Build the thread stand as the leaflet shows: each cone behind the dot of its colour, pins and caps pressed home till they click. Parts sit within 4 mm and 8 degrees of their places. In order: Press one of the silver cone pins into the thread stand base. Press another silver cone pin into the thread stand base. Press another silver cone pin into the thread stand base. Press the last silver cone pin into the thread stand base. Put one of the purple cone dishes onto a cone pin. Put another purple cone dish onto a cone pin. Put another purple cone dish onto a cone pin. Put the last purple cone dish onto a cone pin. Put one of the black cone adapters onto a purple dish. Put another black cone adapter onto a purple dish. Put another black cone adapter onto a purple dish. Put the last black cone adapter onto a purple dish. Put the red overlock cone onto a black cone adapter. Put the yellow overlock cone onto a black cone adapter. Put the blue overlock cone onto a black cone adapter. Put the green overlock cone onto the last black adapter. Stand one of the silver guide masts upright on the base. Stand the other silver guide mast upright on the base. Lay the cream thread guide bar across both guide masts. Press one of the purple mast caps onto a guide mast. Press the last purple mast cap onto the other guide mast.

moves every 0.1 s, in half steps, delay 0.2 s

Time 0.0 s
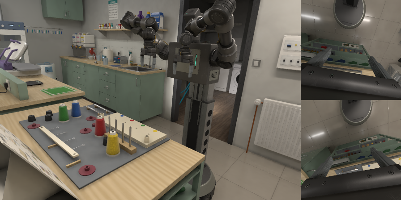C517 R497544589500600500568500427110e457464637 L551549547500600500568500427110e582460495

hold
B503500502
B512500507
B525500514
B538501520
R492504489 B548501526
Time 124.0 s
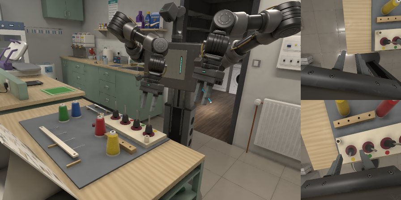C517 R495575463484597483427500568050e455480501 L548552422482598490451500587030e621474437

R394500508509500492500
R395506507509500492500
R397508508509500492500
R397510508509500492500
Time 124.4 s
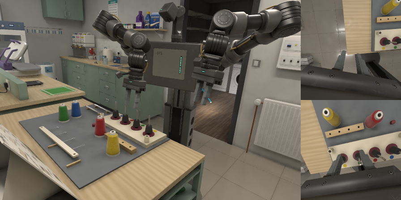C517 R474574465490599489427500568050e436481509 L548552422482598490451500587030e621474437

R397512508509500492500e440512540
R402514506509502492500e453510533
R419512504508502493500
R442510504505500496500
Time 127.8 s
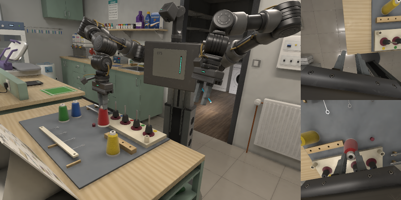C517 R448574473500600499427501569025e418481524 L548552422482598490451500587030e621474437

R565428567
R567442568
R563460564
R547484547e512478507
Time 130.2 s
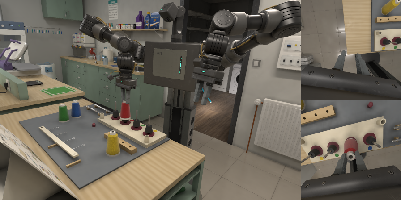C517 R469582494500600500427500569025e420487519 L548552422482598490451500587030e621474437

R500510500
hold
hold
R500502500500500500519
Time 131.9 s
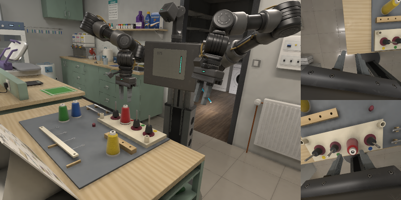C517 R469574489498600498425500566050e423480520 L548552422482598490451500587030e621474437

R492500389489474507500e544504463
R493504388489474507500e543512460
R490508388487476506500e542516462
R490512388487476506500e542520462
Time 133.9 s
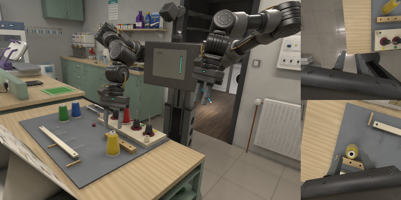C517 R464586427494597475403500523050e447497498 L548552422482598490451500587030e621474437

hold
R502504501
hold
R499500502500500500460
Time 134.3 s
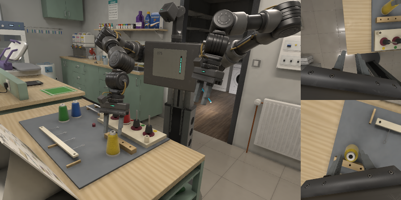C517 R464591427494597475403500523050e447499497 L548552422482598490451500587030e621474437

R499500502500500500460
R500498500500500500460
R500498500500500500464
hold
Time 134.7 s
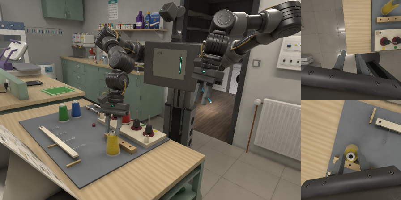C517 R464591427494597475403500523025e446499497 L548552422482598490451500587030e621474437

hold
R500500500
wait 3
R504474505
R510450510
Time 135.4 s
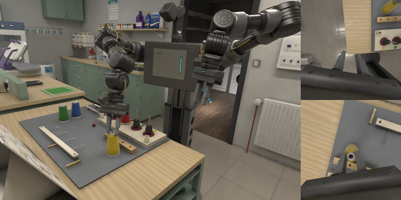C517 R464591427494597475403500523024e447499497 L548552422482598490451500587030e621474437

R526428527
R544424544e504432521
R556422555
R562428561
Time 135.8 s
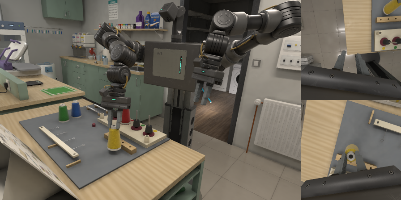C517 R468581430494596474403500523024e446489501 L548552422482598490451500587030e621474437

R567434564
R568440566
R570446567
R571450568
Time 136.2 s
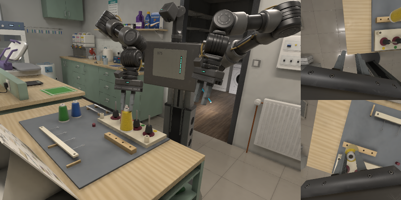C517 R481566443494596474403500523024e448477506 L548552422482598490451500587030e621474437

R575458570
R570470567e534462513
R554486551e528474507
R534498533
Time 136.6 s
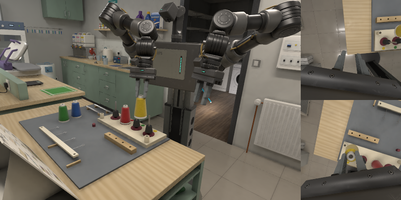C517 R495557456494596474403500523024e453469509 L548552422482598490451500587030e621474437

R518508517
R508512509
hold
hold
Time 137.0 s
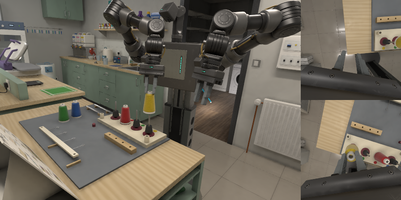C517 R501557463494597475403500523024e456468508 L548552422482598490451500587030e621474437

hold
R500506500
R498516499
R498526499
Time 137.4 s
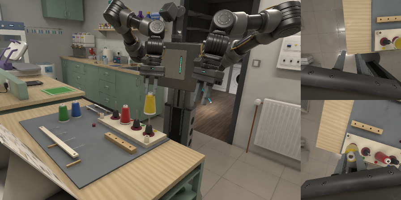C517 R502557463494597475403500523024e456468508 L548552422482598490451500587030e621474437

R500532500
R500548500
R501564503
R499576502
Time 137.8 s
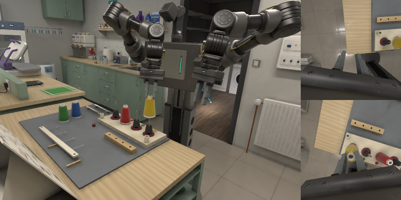C517 R502563463494597475403500523024e456473505 L548552422482598490451500587030e621474437

R500576500
R500568500
R501552503
R501536503
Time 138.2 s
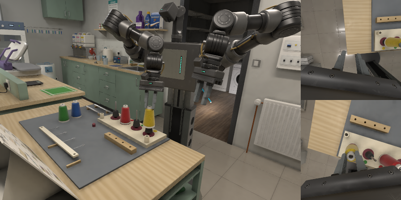C517 R502578463494597475403500523024e456483499 L548552422482598490451500587030e621474437

R499522502
hold
R500502500
hold
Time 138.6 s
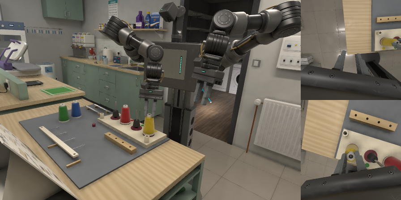C517 R502585463494597475403500523024e456487498 L548552422482598490451500587030e621474437

hold
R500500500500500500520
hold
hold
hold
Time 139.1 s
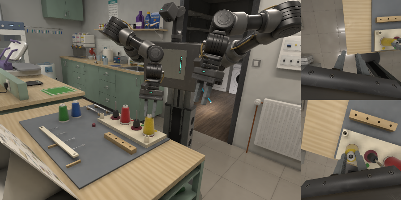C517 R502585463494597475403500523041e456487498 L548552422482598490451500587030e621474437

R500484500
R500458500e501464514
R493442505500500500506
R479448513
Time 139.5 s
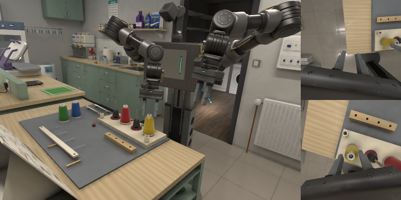C517 R502582463494597475403500523044e456484499 L548552422482598490451500587030e621474437

R456462525503500499500
R425472538505500499500
R403482548508500498500
R393488554508500498500
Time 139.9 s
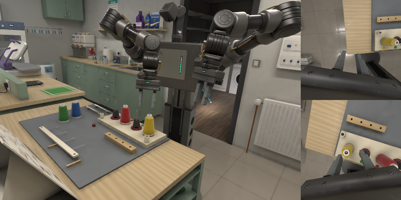C517 R493573468494597476403500523050e447478505 L548552422482598490451500587030e621474437

R393494559508500498500e404492567
R395498560507500500500e408496572
R396502558507500500500e411502576
R395504555507500500500e415508580
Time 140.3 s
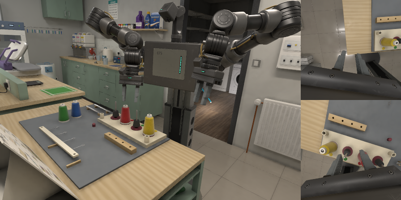C517 R471571479496598481403500523050e427476519 L548552422482598490451500587030e621474437

R393504554508500498500e419512585
R392504556508500498500e425514591
R394506557507500500500
R396508558507500500500
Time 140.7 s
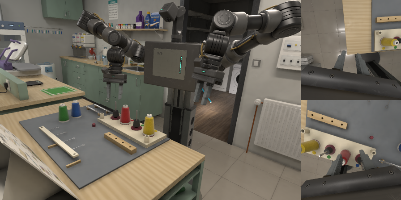C517 R450572490497599486403501523050e410478537 L548552422482598490451500587030e621474437

R396508558507500500500
R392508556508500498500
R393510554507500500500e465518586
R395510555507502500500
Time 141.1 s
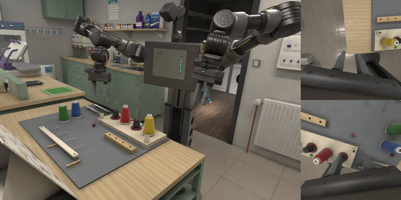C517 R428574502499600491403501523050e398484556 L548552422482598490451500587030e621474437

R397508556507502500500
R397510556507500500500
R403510553507500500500
R411510546507500500500e492512542
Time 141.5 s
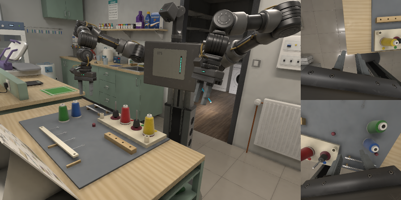C517 R406576513500600496403501523050e392488573 L548552422482598490451500587030e621474437

R432506535506500501500
R456504521
R478502510
hold
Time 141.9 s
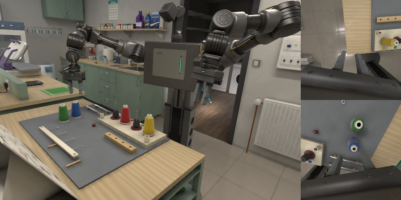C517 R392578521500600500403500523050e391491580 L548552422482598490451500587030e621474437

hold
hold
R503524499
R503550499
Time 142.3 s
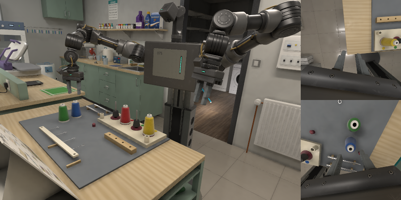C517 R391578522500600500403500523050e391491580 L548552422482598490451500587030e621474437

R502560501
R500552500
R500538500
R500524500
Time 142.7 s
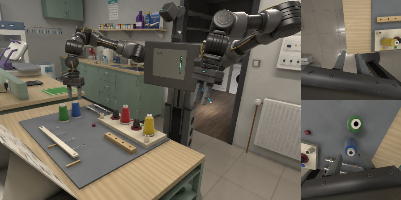C517 R391588521500600500403500523050e389496578 L548552422482598490451500587030e621474437

hold
R502502501
R502500501
R500500500500500500460
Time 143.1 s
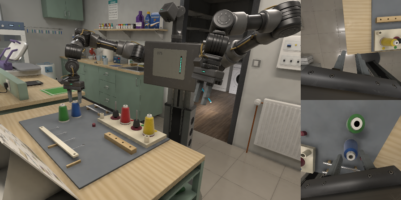C517 R391591521500600500403500523050e389498578 L548552422482598490451500587030e621474437

R500500500500500500460
R500500500500500500460
R502500501500500500460
R500500500500500500466
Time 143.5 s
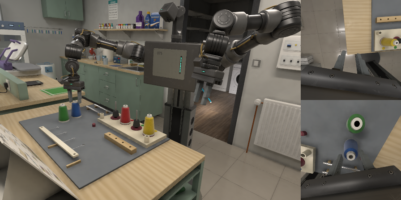C517 R391591521500600500403500523034e389498578 L548552422482598490451500587030e621474437

hold
hold
hold
R505476499
R515452497
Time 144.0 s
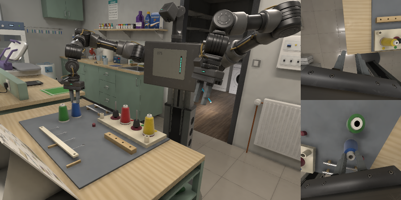C517 R391591521500600500403500523025e389498578 L548552422482598490451500587030e621474437

R538434494e512458500
R562430489
R580430486
R588436483
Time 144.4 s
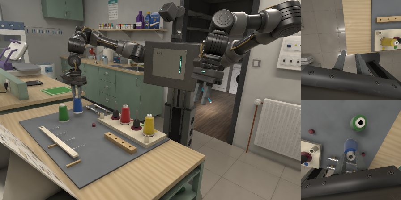C517 R398580520499600499403499523025e391491578 L548552422482598490451500587030e621474437

R592442481501500498500
R593446482e526450462
R598450482e529448457
R602452482e534448453
